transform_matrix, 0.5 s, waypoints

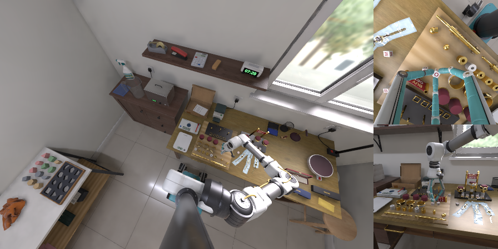R 424 -198 62, 2 3 -100, -14 99 3, 14, tips 0 -11 199, 13 7 199, -13 7 200. Base. Camera 32 14 1258, 39 17 -90, 38 -92 -1
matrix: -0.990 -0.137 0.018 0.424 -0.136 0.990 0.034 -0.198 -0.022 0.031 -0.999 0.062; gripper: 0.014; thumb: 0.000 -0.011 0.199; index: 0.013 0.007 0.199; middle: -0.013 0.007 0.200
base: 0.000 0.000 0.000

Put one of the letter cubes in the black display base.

matrix: -0.988 -0.036 0.153 0.544 -0.005 0.980 0.201 -0.186 -0.157 0.198 -0.968 0.077; gripper: 0.000; thumb: 0.000 -0.004 0.196; index: 0.000 0.002 0.194; middle: 0.000 0.000 0.195
